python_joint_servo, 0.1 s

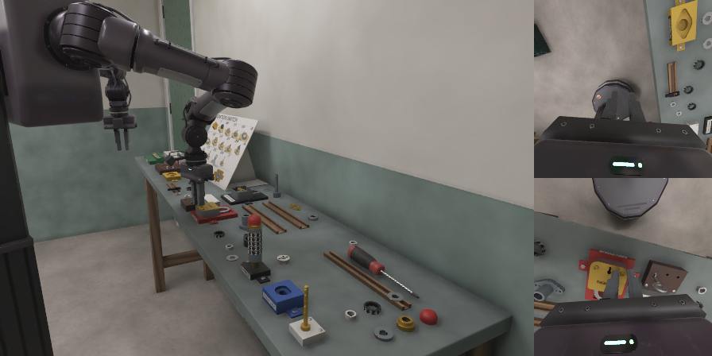R joints 70 29 -98 100 -75 -20 160, 398 -86 49, 1 0 -100, 1 100 0, 15. L joints 97 80 -106 117 -80 -4 -4, 381 362 171, 0 0 -100, 77 -64 0, 18. Torso joints 851. Base. Camera -245 -999 411, 70 67 -26, 69 -72 -1
right.servo_j([1.225, 0.511, -1.716, 1.737, -1.304, -0.357, 2.786])
right.gripper.move(0.015)
left.servo_j([1.685, 1.398, -1.856, 2.037, -1.402, -0.064, -0.066])
left.gripper.move(0.018)
torso.move(0.851)
base.move(0.000, 0.000, 0.000)

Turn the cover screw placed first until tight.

right.servo_j([1.225, 0.512, -1.716, 1.738, -1.303, -0.356, 2.783])
right.gripper.move(0.023)
left.servo_j([1.685, 1.397, -1.856, 2.038, -1.403, -0.064, -0.064])
